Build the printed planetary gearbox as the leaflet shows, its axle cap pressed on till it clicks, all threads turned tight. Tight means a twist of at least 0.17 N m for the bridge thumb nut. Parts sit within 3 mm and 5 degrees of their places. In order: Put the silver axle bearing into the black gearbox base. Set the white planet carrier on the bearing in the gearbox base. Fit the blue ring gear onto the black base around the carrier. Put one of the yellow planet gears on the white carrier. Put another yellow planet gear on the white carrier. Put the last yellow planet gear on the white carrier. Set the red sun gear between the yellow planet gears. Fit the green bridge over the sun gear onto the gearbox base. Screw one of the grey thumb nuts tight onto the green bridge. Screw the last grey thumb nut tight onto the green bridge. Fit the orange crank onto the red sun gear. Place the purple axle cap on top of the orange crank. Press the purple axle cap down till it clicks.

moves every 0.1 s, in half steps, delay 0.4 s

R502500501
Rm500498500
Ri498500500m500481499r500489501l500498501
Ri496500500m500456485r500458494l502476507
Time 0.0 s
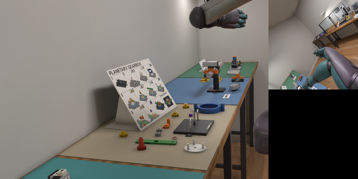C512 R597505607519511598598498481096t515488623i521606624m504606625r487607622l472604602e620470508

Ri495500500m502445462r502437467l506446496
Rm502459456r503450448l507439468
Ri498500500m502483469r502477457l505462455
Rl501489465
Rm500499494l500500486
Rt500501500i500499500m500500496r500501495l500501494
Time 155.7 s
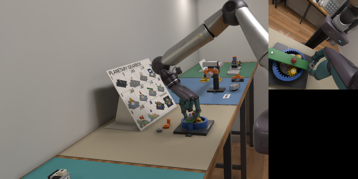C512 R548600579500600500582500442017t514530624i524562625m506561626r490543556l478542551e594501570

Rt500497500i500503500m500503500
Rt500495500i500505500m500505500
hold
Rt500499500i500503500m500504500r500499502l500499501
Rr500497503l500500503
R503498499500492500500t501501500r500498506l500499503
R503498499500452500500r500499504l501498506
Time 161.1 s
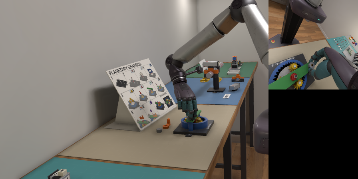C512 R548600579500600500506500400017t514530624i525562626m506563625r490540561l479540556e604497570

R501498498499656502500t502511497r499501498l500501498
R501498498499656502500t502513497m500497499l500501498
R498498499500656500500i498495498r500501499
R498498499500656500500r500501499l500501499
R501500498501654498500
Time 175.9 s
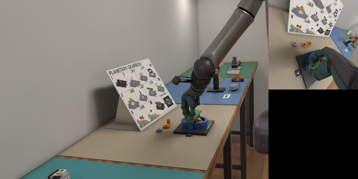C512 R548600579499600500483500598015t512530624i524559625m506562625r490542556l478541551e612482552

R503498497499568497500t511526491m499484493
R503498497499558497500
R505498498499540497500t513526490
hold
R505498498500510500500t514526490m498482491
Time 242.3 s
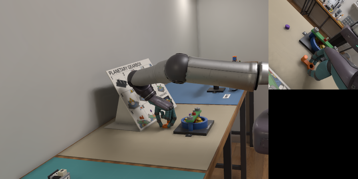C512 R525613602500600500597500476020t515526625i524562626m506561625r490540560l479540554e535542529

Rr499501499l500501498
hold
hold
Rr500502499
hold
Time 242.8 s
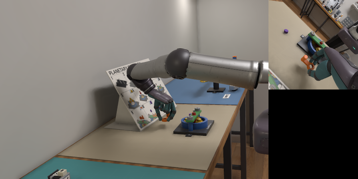C512 R525606602500600500597500476020t515526625i524562626m506561625r490541557l478541552e536539528

hold
R504500502
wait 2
R507480499
R512460497
R527436493500502500500
R544424489502504501500
R569420483502506501500e507448459
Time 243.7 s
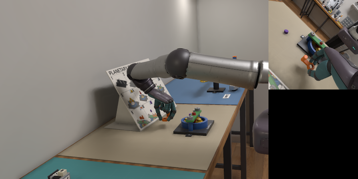C512 R525606602500600500597500476020t515526625i524562626m506561625r490543556l478542550e536539528

R592424476503508499500
R607436472501512498500
R613452470502512496500
R600478473501510498500
R585500477501508498500
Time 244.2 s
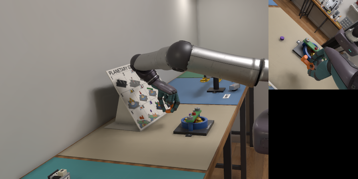C512 R532594601500600501596500474020t515526625i524562626m506561625r490543556l478542550e537529522

R560524483501506498500
R537534491
R520530496
hold
hold
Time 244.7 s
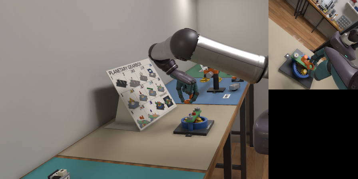C512 R552587595501600502594500467020t515526625i524562626m506561625r490543556l478542550e539522515

hold
hold
R501504498
R501508498501500498500e494514499
R499514497e492518499
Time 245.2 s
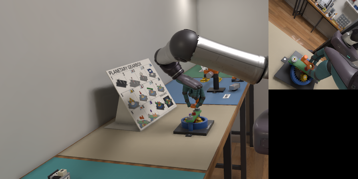C512 R555592594502600502594499466020t515526625i524562626m506561625r490543556l478542550e538523514

R500518500
R500520500
R502522501
R504522500
R504522500
R503520499
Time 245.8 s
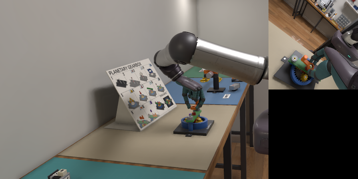C512 R555594594503600502594498466020t515526625i524562626m506561625r490543556l478542550e537526514

R502516501
hold
hold
hold
hold
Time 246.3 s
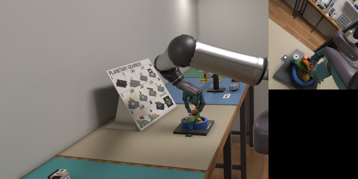C512 R555599594503600502594498466020t515526625i524562626m506561625r490543556l478542550e537528514

R502500501500490500500
R502500501500478500500
R502498501500470500500
R502498501500468500500
hold
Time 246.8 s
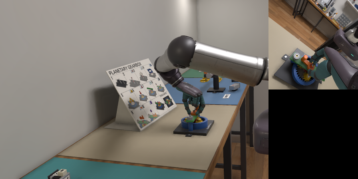C512 R555600594503600502594498466020t515526625i524562626m506561625r490543556l478542550e537528514

R503500499500488500500
hold
hold
R504498502
hold
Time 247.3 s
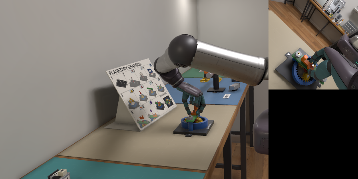C512 R555600594502600503598498483020t515526625i524562626m506561626r490543556l478542550e537527510

hold
hold
hold
hold
Rt501507499i499496499m500497499
Rt501500500i500499500m500499500
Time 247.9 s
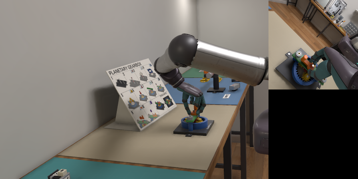C512 R555600594502600503599498484020t515526625i524562626m506561626r490543556l478542550e537527510

Rt500498500i500502500m500502500
Rt500496500i500504500m500504500
Rt500494499i500510499m500510499r500499502l500499501
Rt500496500i500508500r500496504l501498505
Rt501500500r500499505l500499504
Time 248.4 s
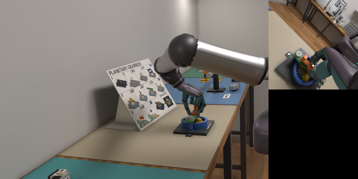C512 R555600594502600503599498484023t515524625i524563626m506562626r490543556l478542550e537527510

Rt500502500i500501500m500501500r500499503l501498504
R504496502r500501504l501499504
R504490502t500501500l501499504
R504480502r500501503
R502472501r500500502
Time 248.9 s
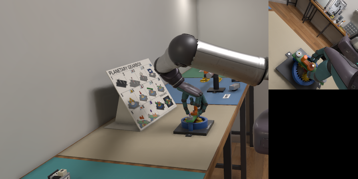C512 R555600594502600503599498484036t515521625i524572626m506572625r490541560l478540555e537527510

R502468501l500500501
R502470501r500499501
R503478499r500499501
hold
hold
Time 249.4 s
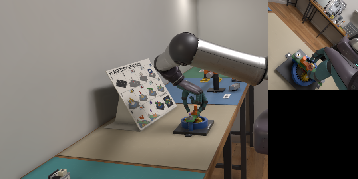C512 R555596595502600503599498484034t515522625i524572625m506571625r490541565l479539559e538525510

Rr500500501
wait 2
Rt500499500i499502501
Rt500492501i498510502m499492496
Rt500480501i496521501m499476477
Rt500471499i494525499m500475462
Rt500474498i494522497m502485462
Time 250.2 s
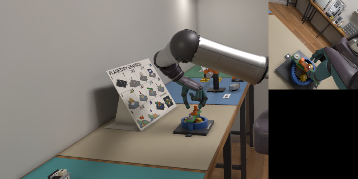C512 R555593594502600503599498484034t515522625i524572625m506571625r490540566l479539559e538523509

Ri495514497m501495476
Rm500498490
Rm500499494
Rm500500496
hold
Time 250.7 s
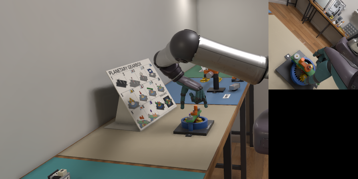C512 R555593594502600503599498484067t515492624i517602625m506545584r490540566l479539559e538523509

hold
hold
hold
hold
hold
hold
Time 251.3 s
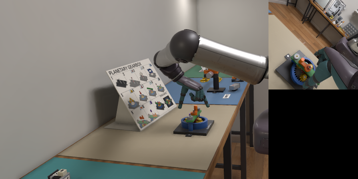C512 R555593594502600503599498484071t515488623i515604624m506544575r490540566l479539559e538523509

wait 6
R503492508500498500500t500510501i500495501
R503484517502494501500t500516501i500488501
R504482535506488501500t500515501i500488501
R505486551511480501500t500512500i500492499e497508507
R506496569518472499500t500513500i500492499
R507504580522464499500t500513500i500490500
R509510586526460501500t500512500i500488500
R511514586527456503500t500510500i500488500
R512516585528456506500t500508500i500488500
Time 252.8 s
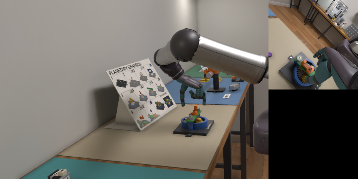C512 R555591600502600506600499491045t515507624i515589626m506544575r490540566l479539559e538524511

R512520585527456508500t500501499i500496499m500500499r500500499
R511524586529456509500t500501500i500496500r500499500
R513528587526458510500t500502499i500496499
R514530581524462509500t501507499i501492499m500500498r500500498l500501498
R512532571518470508500t500501500i500499500m500500501r500501500l501500500
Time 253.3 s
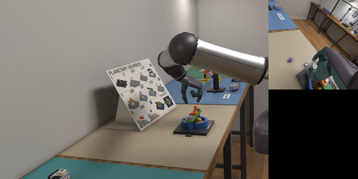C512 R557593618496597523598500519019t515523625i515572626m506543575r490540566l479539559e537526512

R509532552513480506500t500503500i500497500m500500499r500501499l500500499
R507530534509488504500t500499500i499501500m500500501r500500501l500500501
R503522517t500499501i499502501
hold
hold
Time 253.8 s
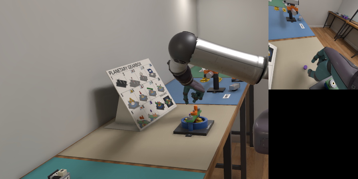C512 R558599635483592535590500544014t515526624i516567625m506543573r490540565l479539559e538525519

hold
hold
hold
R503500499
R501500498
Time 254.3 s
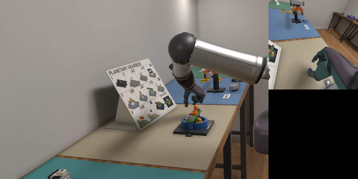C512 R558603638480591537588500547016t515525625i515569626m506543574r490540566l479539559e538526521

hold
R501500498
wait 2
R503506499
R503514499
R503528499
R502540501
R502548501
R502552501
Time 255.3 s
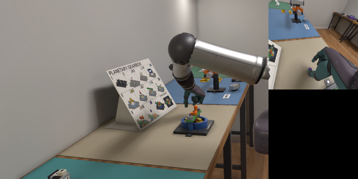C512 R558604638480591537588500547016t515525625i515569626m506543574r490540566l479539559e538527520

R503544499
R503532499
R503518499
hold
hold
